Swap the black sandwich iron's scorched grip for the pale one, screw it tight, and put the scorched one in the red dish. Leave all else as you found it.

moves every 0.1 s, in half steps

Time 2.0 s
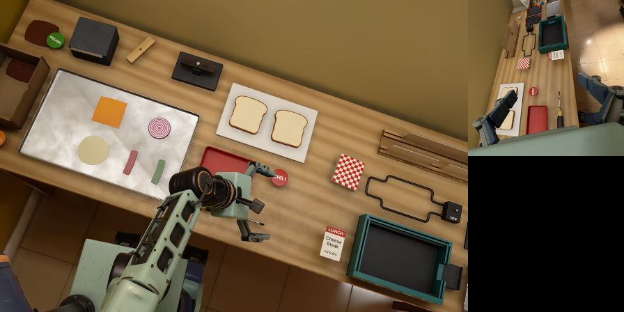C574 R548756296567574499490507401138e469668224

hold
hold
Re518502491
Re527504486
Re523504488
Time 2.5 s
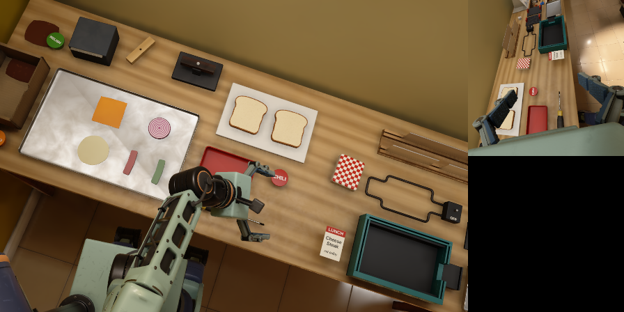C574 R548756296567574499490507401138e472669222

hold
hold
hold
B500501500
B502505498
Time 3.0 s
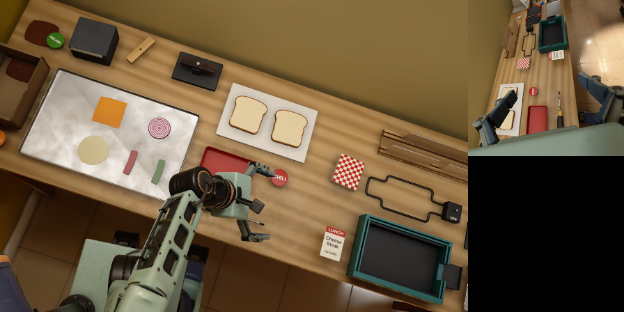C574 R548756296567574499490507401138e473669222

B505512495
B507519491
B509525489
B511529487
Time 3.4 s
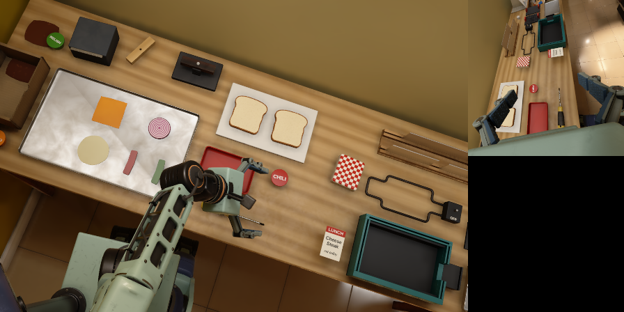C574 R543756299567574497488508401138e466669226

B512533486
B512534486
B512532486
B511530487
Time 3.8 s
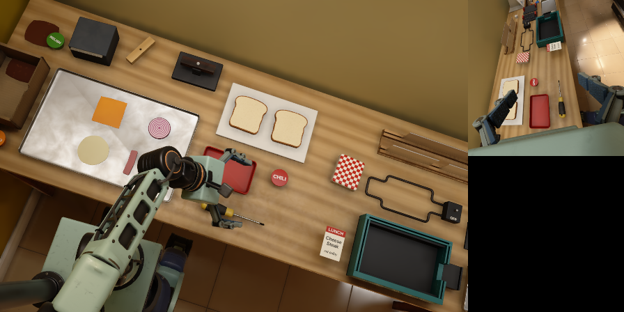C574 R532756304567574494483508402138e452669235

B510526488
B508522490
B506516493
B503509497
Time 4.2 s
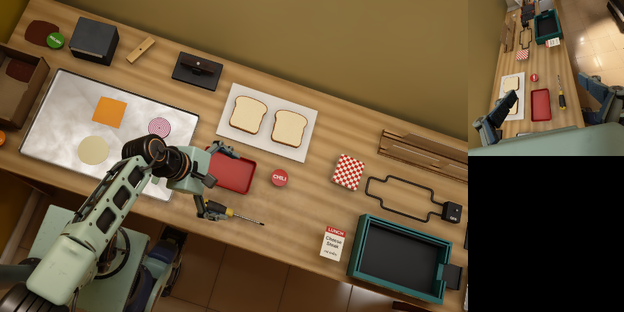C574 R525756308567574492480507402138e443669241

hold
hold
R500496503502502501460 B500500500
R498492512504504501460
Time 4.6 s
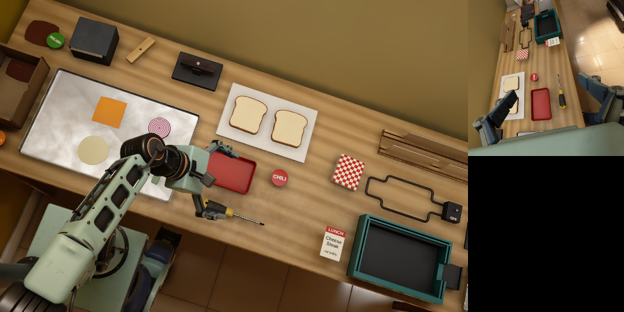C574 R524756308566574492480508402137e442669241

R495486535514516502460
R493482559527532505460
R490488580540550508460
R488500586550562508460
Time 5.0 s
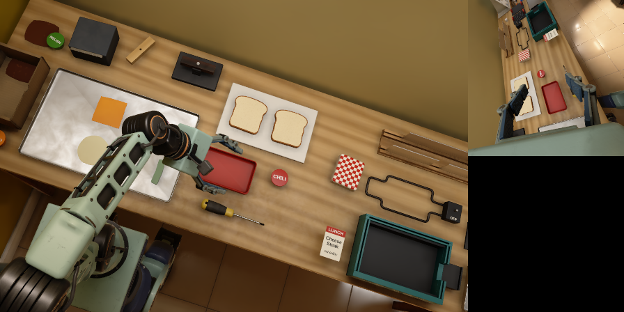C574 R523752320562578492457525413086e444666252

R489510585552566509460
R489514582552568509460
R489518582549570510471
R489522582548574511500
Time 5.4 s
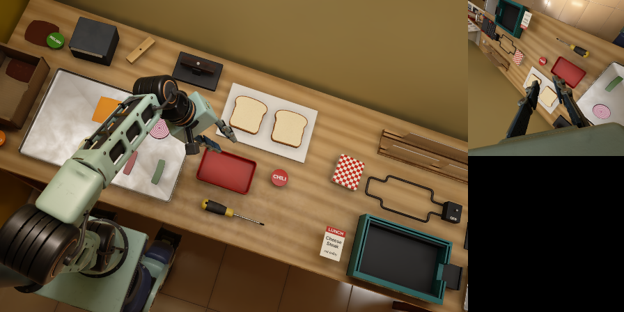C574 R520755338552585493420545460029e447663270

R488526583548578511500
R488530583545580511500
R488532583542582512500
R489534582539584512500
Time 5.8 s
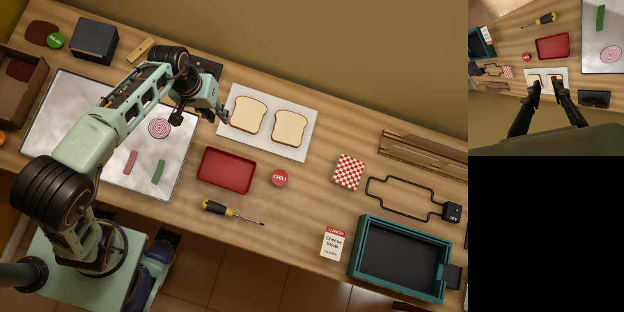C574 R517761356539592494412539528028e450665289

R489536582537584512500
R489536582534584513500
R489538582530586514500
R489542582528588513500
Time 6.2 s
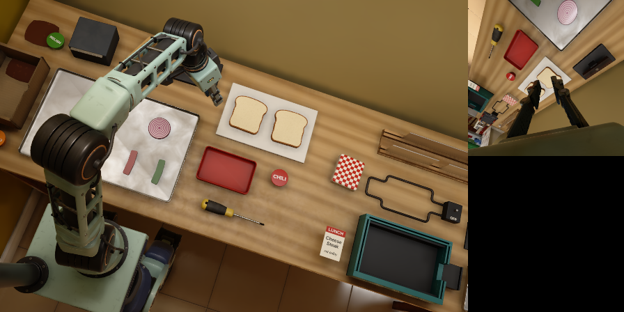C574 R514769375526596495447518583028e454671307

R489546582524586512500
R488546583523586514500
R488550583518586515500
R489552579514580514500
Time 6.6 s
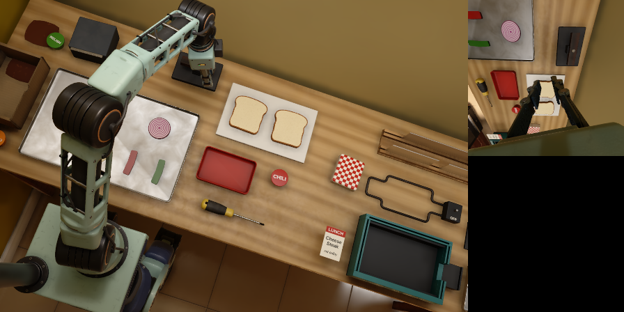C574 R512780393513599497509502600028e457682325

R490562580511580515500
R489570582510576513500
R491572570507560511500
R492564553505540507500
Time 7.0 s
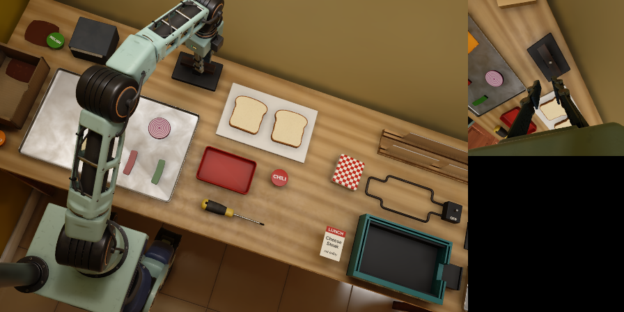C574 R509794410501600498559500581028e462698341

R497542532503520503500
R500520513503508500500
hold
R500500500
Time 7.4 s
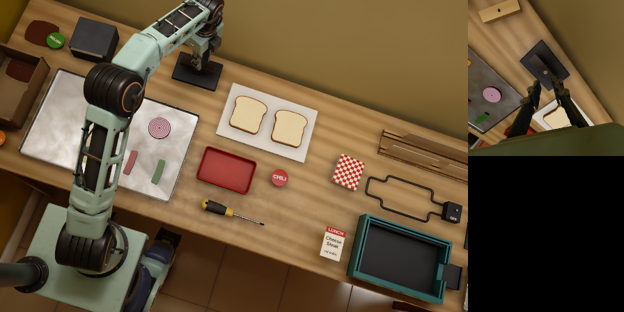C574 R508800414500600500567500574028e463703345

hold
hold
hold
R500502500500500500492
R499504502
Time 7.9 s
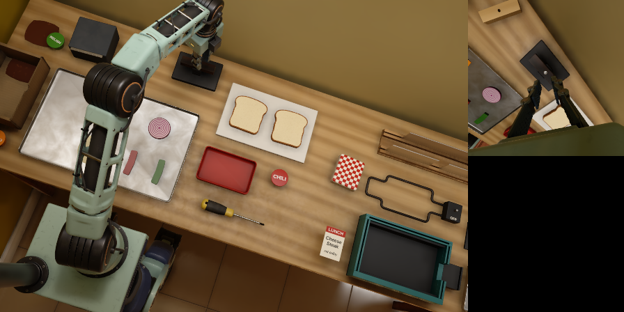C574 R508801414500600500567500574023e463703345

R497506503
R496506505
R496508505
R496510505
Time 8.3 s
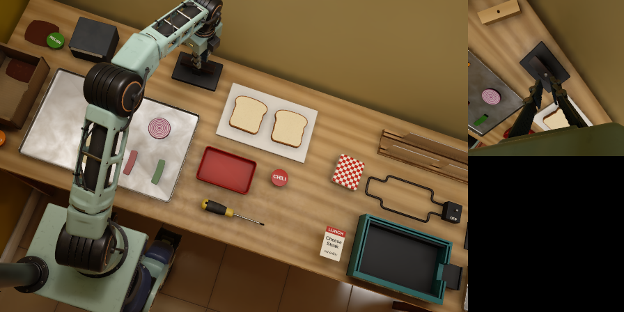C574 R508802415500600500567500574020e463703345

R496510505
R498510506
R498510506
R496510505
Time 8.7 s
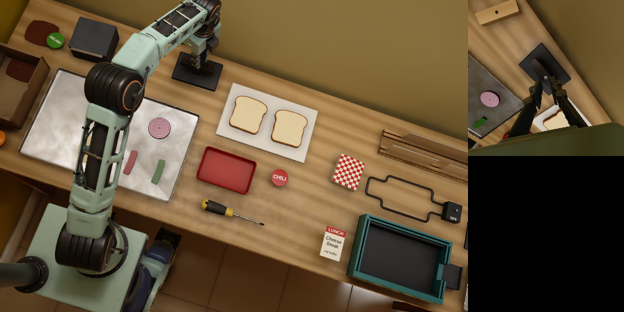C574 R507804416500600500567500574020e463705346

R496508505
R496508505
R497510503
R499512502
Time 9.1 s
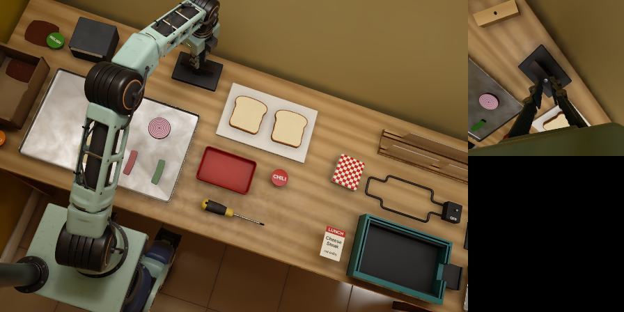C574 R506806417500600500567500574020e463706347

R500512500
R500510500
R500510500
R500510500
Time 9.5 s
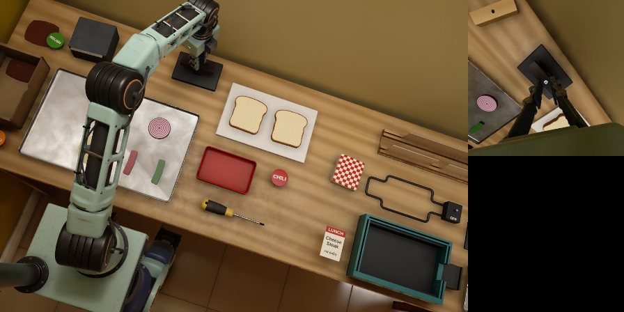C574 R506809417500600500567500574020e463707348

R500510500
R500510500
R500500500
hold
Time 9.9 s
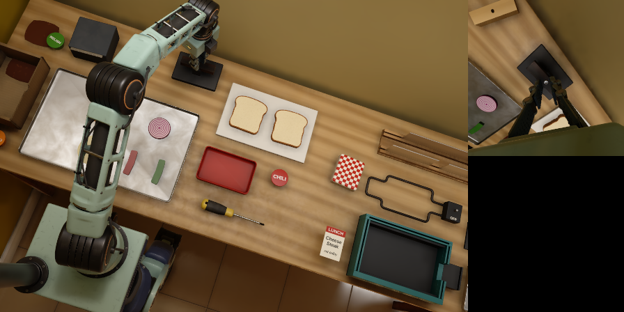C574 R506809417500600500567500574020e463707348

hold
hold
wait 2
R500500500500500500480
hold
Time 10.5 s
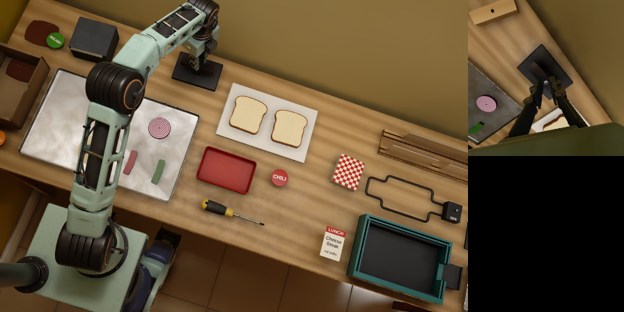C574 R506809417500600500567500574015e463707348

R500502503
hold
hold
hold
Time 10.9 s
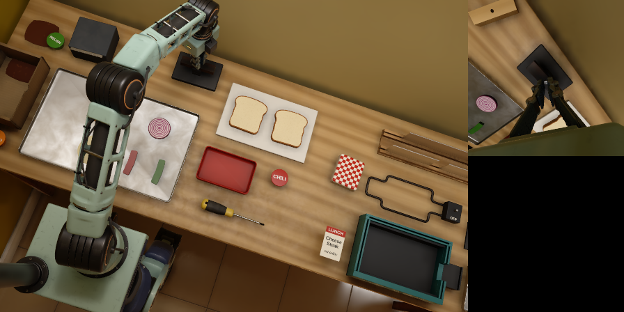C574 R506809417500600500567500574009e463708348

R500500500500476500500
R500500500500432500500
R500500500499404502500
R500500500499394502500
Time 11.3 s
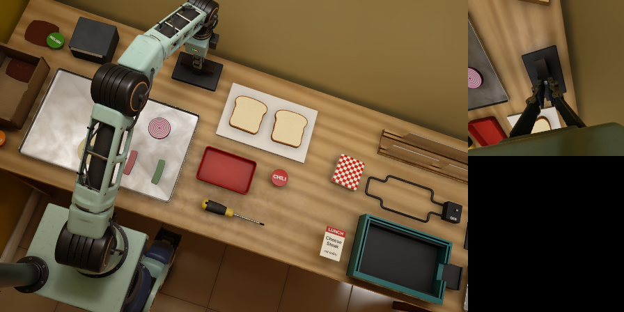C574 R506809417501600500520500598009e465707347

R498500499499394502500
R498500499500394503500
R498500499499392502500
R500500497499392502500
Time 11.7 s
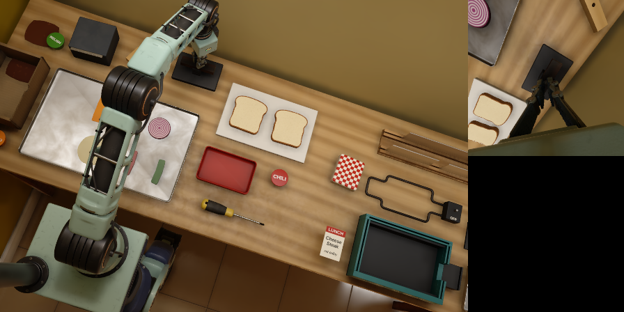C574 R506809418501600500443500582009e470706345

R500500497499394502500
R500500497499396502500
R501500496500394500500
R501500496500394500500
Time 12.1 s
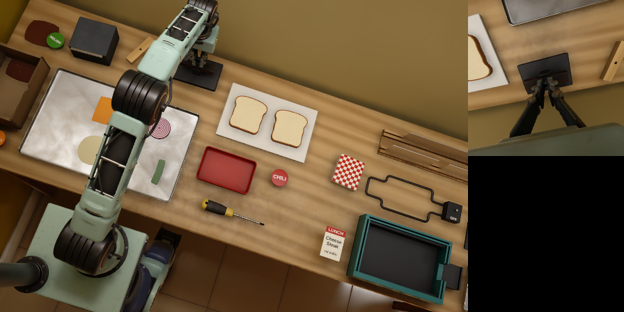C574 R506809418501600501401500517009e475705342

R501500496499394502500
R502500494497394500500
R504500495497394500500
R504500495500396500500
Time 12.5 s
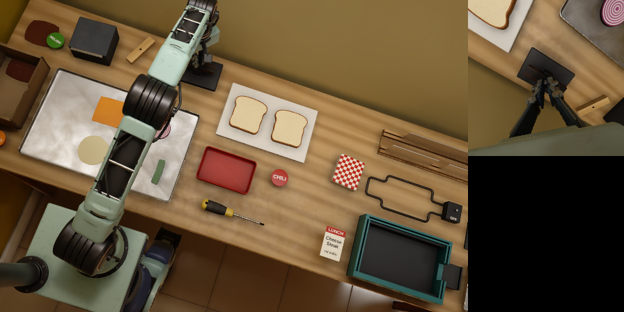C574 R505809418500600500419500441009e480706340

R504500495500394500500
R505500497498394499500
R505500497498396499500
R507500498500394500500
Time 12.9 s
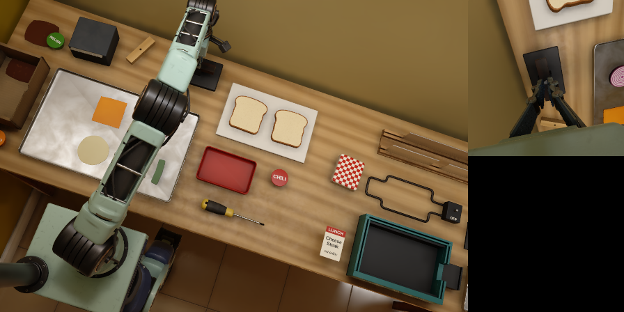C574 R505809417500600500486500401009e485707338

R507500498500392500500
R507500498500394500500
R506500499500414500500
R507500501500446500500
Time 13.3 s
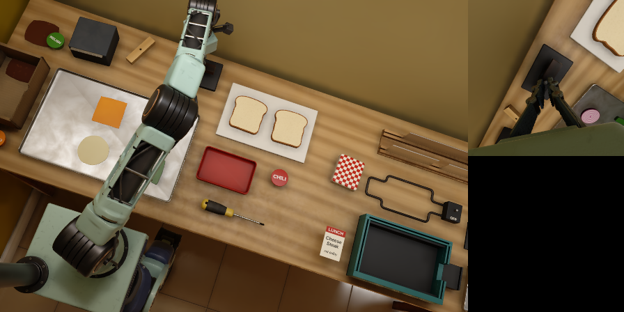C574 R505809417499600500553500415009e490709336

R507500501501488498510
R507498501501530498508
R506498499500568497500
R500500500500594500500
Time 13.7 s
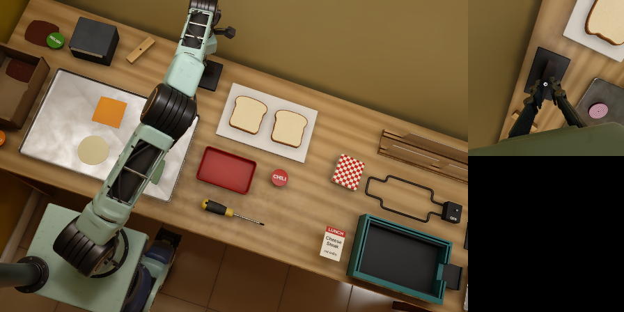C574 R506809417500600500525500403018e489708336

R497500500500606500500
R500500500500610500500
R500500500500610500500
R500500500500610500500
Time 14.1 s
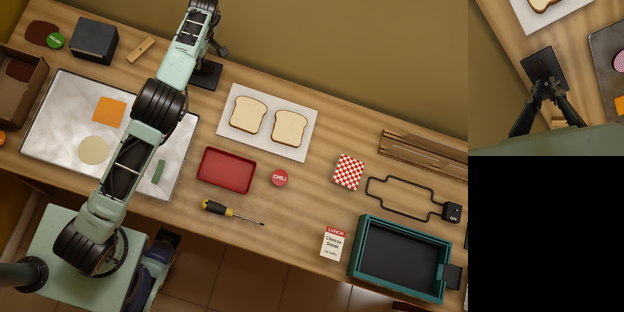C574 R506809417500600500445500416018e484706338

R500500500500612500500
R500500500500608500500
R500500500500610500500
R500500500498610499500
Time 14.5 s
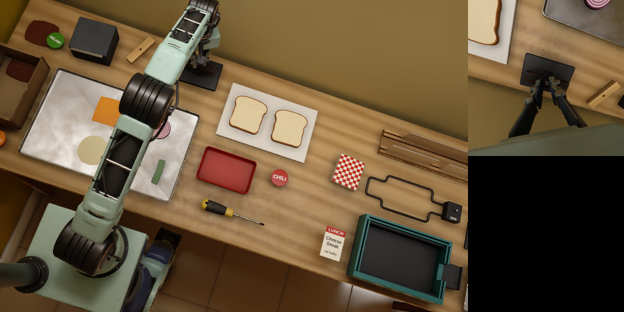C574 R506809417500600500401500484018e479705341

R500500500500610500500
R500500500500608500500
R500500500500610500500
R499500502500610500500
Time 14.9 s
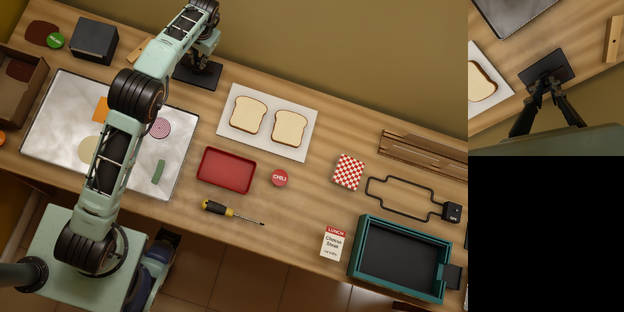C574 R506809417500600500422500563018e473705343

R500500500500608500500
R500500500500608500500
R498500499498610499500
R498502499498610499500
